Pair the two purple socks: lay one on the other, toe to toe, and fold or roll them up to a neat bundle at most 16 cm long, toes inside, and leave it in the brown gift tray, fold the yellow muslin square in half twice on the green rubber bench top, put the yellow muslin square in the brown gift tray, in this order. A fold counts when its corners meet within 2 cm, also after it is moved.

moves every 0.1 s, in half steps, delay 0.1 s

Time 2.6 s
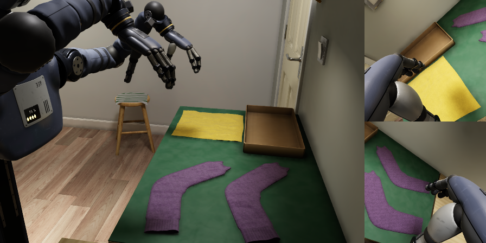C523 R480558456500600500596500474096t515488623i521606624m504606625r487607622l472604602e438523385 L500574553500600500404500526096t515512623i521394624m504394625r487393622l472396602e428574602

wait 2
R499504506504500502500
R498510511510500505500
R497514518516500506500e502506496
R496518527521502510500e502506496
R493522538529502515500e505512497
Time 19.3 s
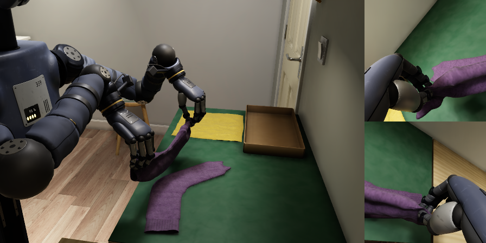C523 R472602432500600501588500453000t516544621i521558625m505557624r488553622l473555610e438568364 L505602497500600501412499547000t516456622i521443626m504445625r488450622l472448609e462602567

R431500518503502508500e503440508 L439498513503504508500e485480533
R460502509503502508500e497452502 L464502504503502508500e495480518
R502516492504502510500e484464486 L507514488504502510500e511482498
R540530477508500512500e473476472 L542528473505500511500e527498471
R566542463508500512500e470502464 L568542462506500513500
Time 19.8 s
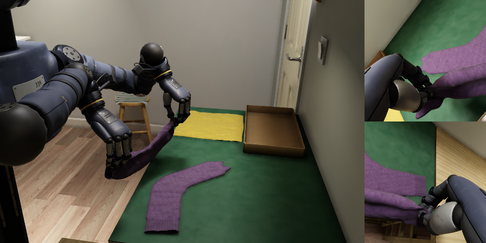C523 R462604434494600504587507451000t516544621i521558625m505557624r488553622l473555610e437554365 L496604498493600504413492549000t516456622i520443626m504445625r488450622l472448609e460597575

R576550456508500512500e477526472 L576552456508500512500
R571552459509500513500e484536479 L570554460508500512500
R563552465508500512500 L561552466508500512500
R554552470506500510500e496546490 L554550470506500510500
R548552472506500510500 L549550473505500508500e515506457
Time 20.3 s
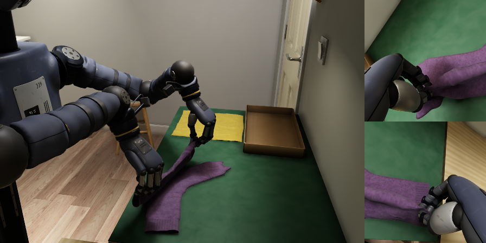C523 R479617424482598511585521452000t516544621i521558625m505557624r488553622l473555610e432559358 L514618488481598510415478548000t516456622i520443626m504445624r488450622l472448609e469600560

R542550476 L543550478503500505500
R533546481501500502500t501509497 L535548480
R529538486 L528538485
R521536489t501508497e501512502 L520534490i500511496m500503499r500499500
R512520492t500502499i500496498m500501500r500504500l499504500 L513520494t501497498i500506497m500499499r500495500l499496500
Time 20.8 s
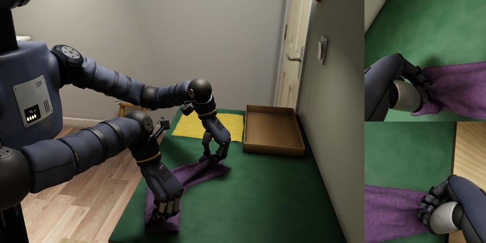C523 R489630419477597513584526453000t516544622i521558626m505557624r488553622l473555610e432568358 L524630482477597513416474548000t516456622i521443626m504445624r488450622l472448609e471602551

R503506498t500489502i500504500m499508501r500511500l499509500 Lt500510501i500496499m500492500r500490500l499492500
Rt499481503i500510500m499512501r500509499l500511500 Lt499518502i500489500m500487501r500481501l499486500
Rt499481502i500511500r500512500l499512500 Lt499519502i500487500m500488501r500486500l501485500
Rt500489501m500505500l501508500 Lt500512501i500492500r500491499l501491500
Rt500496500l501505500 Lt500504500l501495500
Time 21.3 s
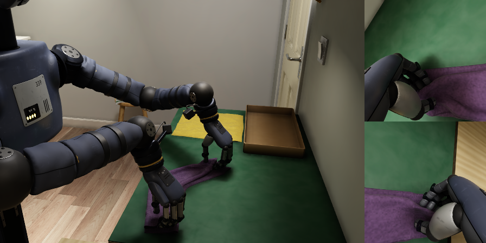C523 R490631418478597513584526453027t515526624i521568625m504569625r488567621l472569610e432569358 L525631482478597512416474548027t515474624i521432625m504432625r488432622l472432609e471603550

hold
hold
Ll500499500
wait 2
R506472494t500491500i500509500m500509500r500509500l500509500 L507474493t500509500i500491500m500491500r500491500l500491500
R511444491t500495500i500505500m500505500r500505500l500505500 L517448489t500505500i500495500m500495500r500495500l500495500
R515438490t500489500i500511500m500511500r500511500l500511499 L515440490t500512500i500489500m500489500r500489500l500490500
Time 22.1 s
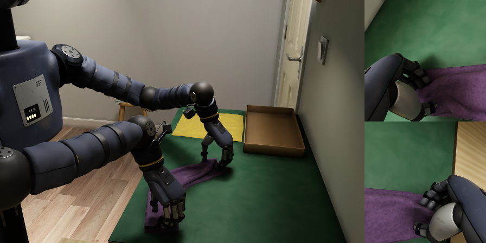C523 R491629418478597513584526453034t515522624i521572625m504571625r488572622l473574610e432568358 L525630482477597513416474548034t515477624i521428625m504428625r487428621l472426610e472602549

R515450493t500487500i500513500m500513500r500513500l500511500 L510448496t500514500i500487500m500487500r500487500l500488499
R514464500500498500500t500488500 L503456512499498498500
R514478508499496498500 L498464534499494498500
R515484516498492494500l500502499 L493468564500490496500
R517486523499488491500 L489470587497488492500l500499500
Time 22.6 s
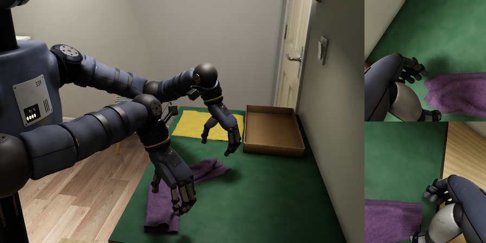C523 R495618417478597512585525454067t515506624i521588625m504587625r488588622l473589609e433563359 L528616483478597512415475546067t515494624i521412625m504412625r487412621l472411609e475596549

R515488528498486489500e510488512 L486474601496486490500
R515488531496486490500l500499501 L485478607496484490500
R514490534496484490500 L486480608497484492500
R514492534498482489500l500499500 L486480608497484492500t500499500r500501500
R515494535498482489500l500501500 L486482608499484491500e436472586
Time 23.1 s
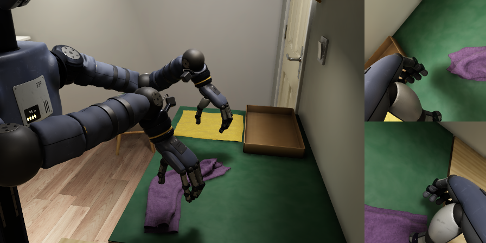C523 R499614424485599508592517465068t515505624i521588625m504588625r488589622l472589609e436560362 L525610510485599506408484535068t515495624i521412625m504412625r487411621l472410609e464595570

R515494538498482489500l500502499 L486484608498484489500e427462587
R517494541498480489500l500501500 L487486610496484490500
R519496545498478489500l500501500 L486488608496484490500i500501500m500501500
R519496549498476489500 L486488604497484492500
R521496551498474489500 L487488598497484492500
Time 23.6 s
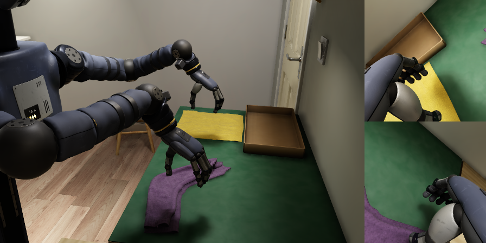C523 R504613435494600504598507483068t515505624i521588625m504588625r488589622l472591609e440561368 L521606539494600502402494520067t515494624i521412625m504412625r487412621l472410609e444584593

R525496555497472492500 L490490585497488492500
R528498563498470494500e521498541 L492490566498490494500e436346522
R532500565498468497500e525498543 L495492541500494496500e460400504
R536502565498466497500e525504546 L498496520
R540506570499464498500e525508555 Le497492499
